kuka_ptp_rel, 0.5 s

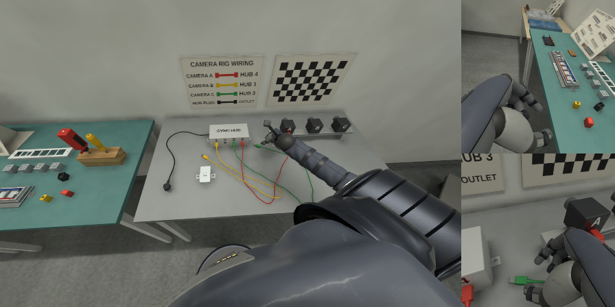R joints -8 46 -4 105 9 -56 99, 515 -442 91, 48 24 -84, 46 -89 1, 19, tips 15 23 124, 15 70 126, 6 43 74, -10 40 66, -21 39 59. L joints 3 116 -50 128 -6 -46 -167, 428 520 255, 71 -19 -68, -26 -97 0, 16, tips 15 -25 124, 15 -69 126, 6 -43 74, -10 -41 66, -21 -39 60. Torso joints 840. Base. Head -27 53. Camera 115 -34 693, 53 -27 -80, -46 -89 0

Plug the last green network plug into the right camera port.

R: PTP_REL {A1 -1.61, A2 3.77, A3 -0.20, A4 -4.45, A5 6.44, A6 8.72, A7 -4.94}
R: GRIP(18.7)
L: PTP_REL {A1 0.07, A2 0.08, A3 -0.12, A4 0.11, A5 -0.09, A6 -0.06, A7 0.10}
L: GRIP(15.6)
